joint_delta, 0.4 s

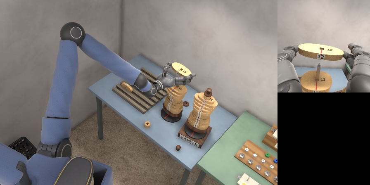R joints -16 133 -131 121 9 -63 -60, -387 -973 431, -51 -86 0, -85 51 9, 146, tips 0 -88 174, 15 88 178, -15 73 178. Torso joints 501. Base. Camera -445 397 1645, 15 -67 -73, -96 -29 7

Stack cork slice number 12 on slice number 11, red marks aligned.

R545483519499431464521485t500505502i500500500m500492501 B500500500
